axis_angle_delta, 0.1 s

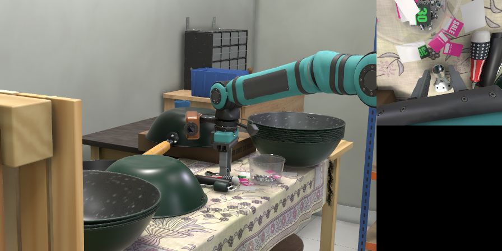R 888 326 23, 0 0 -100, -85 53 0, 40. Camera -719 845 492, 95 -24 -20, -24 -97 2

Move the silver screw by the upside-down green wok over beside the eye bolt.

position: -0.5 0.2 3.2; rotation: 1.00 0.10 -0.02 0.1
